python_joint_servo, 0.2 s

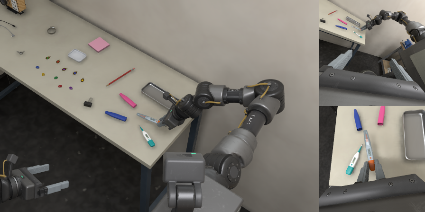R joints -40 87 20 117 -38 -17 -85, 444 -512 851, 55 10 -83, 19 -98 0, 17. L joints 76 30 -56 97 -66 34 -98, 486 19 1093, -31 -86 -41, -92 17 35, 110. Torso joints 701. Camera -122 399 2280, 34 -53 -78, -81 -59 5
right.servo_j([-0.697, 1.521, 0.341, 2.051, -0.670, -0.296, -1.487])
right.gripper.move(0.017)
left.servo_j([1.323, 0.516, -0.970, 1.696, -1.144, 0.592, -1.711])
left.gripper.move(0.110)
torso.move(0.701)

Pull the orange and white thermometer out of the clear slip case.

right.servo_j([-0.646, 1.538, 0.400, 2.127, -0.780, -0.227, -1.509])
right.gripper.move(0.000)
left.servo_j([1.343, 0.482, -1.007, 1.675, -1.156, 0.575, -1.748])
left.gripper.move(0.070)
